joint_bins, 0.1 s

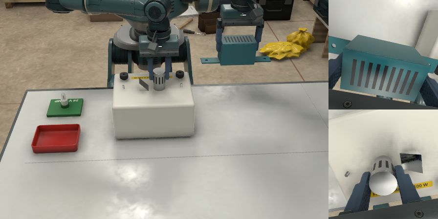R joints 106 10 -95 81 -74 90 -110, 467 15 170, 0 0 -100, 0 -100 0, 36. L joints 128 48 -111 97 116 -95 45, 449 246 248, 1 0 -100, -1 -100 0, 100. Torso joints 253. Base. Camera 1488 -36 790, -81 5 -59, 6 100 0

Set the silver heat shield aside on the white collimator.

129 128 129 128 129 130 128 71 128 128 128 128 128 128 128 217 128 128 128 128
